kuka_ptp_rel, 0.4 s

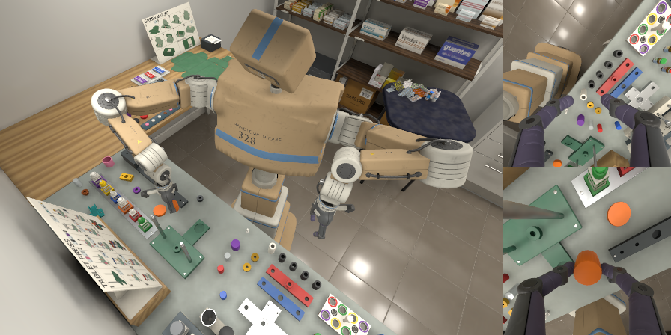R joints 104 44 -124 121 -64 -3 -54, 320 -299 153, 0 0 -100, -80 -61 0, 31, tips 0 -23 146, 0 24 146. L joints 129 38 -113 136 -70 22 27, 285 245 301, 0 0 -100, 93 36 1, 37, tips 0 27 146, 0 -27 147. Torso joints 615. Base. Camera 697 133 1081, -58 -17 -80, -33 94 4

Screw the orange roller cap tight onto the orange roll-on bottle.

R: PTP_REL {A1 -0.12, A2 15.57, A3 0.37, A4 -12.07, A5 -3.17, A6 2.89, A7 -27.44}
R: GRIP(16.4)
L: PTP_REL {A1 -0.21, A2 -0.02, A3 -0.12, A4 -0.06, A5 0.05, A6 -0.25, A7 -0.07}
L: GRIP(37.4)
SET_torso({t1 1.1})
